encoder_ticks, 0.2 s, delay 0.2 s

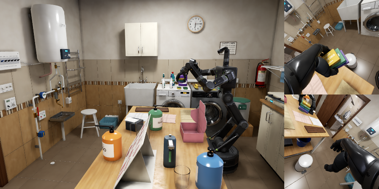R joints 66 58 -34 119 78 -78 18, 449 -201 1213, 21 15 -97, 79 55 26, 64, tips 15 7 124, 21 87 125, 4 86 125, -12 88 121, -27 89 109. L joints 66 32 -24 90 67 -100 3, 532 201 1184, -6 -11 -99, -82 57 -2, 52, tips 16 -12 124, 21 -79 125, 4 -79 125, -13 -79 122, -28 -76 109. Torso joints 373. Base. Camera 792 2388 1537, 9 -97 -23, -100 -9 -1
2795,2702,1661,3407,2934,1166,2256,64,15,7,124,21,87,125,4,86,125,-12,88,121,-27,89,109,2799,2409,1775,3070,2805,910,2078,52,16,-12,124,21,-79,125,4,-79,125,-13,-79,122,-28,-76,109,373,0,0,2048

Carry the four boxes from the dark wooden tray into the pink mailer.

2794,2703,1662,3407,2935,1166,2255,64,15,7,124,21,87,125,4,86,125,-12,87,121,-28,89,109,2800,2408,1774,3070,2805,909,2079,37,16,-36,120,20,-66,124,5,-71,123,-12,-76,122,-28,-76,109,373,0,7,2048
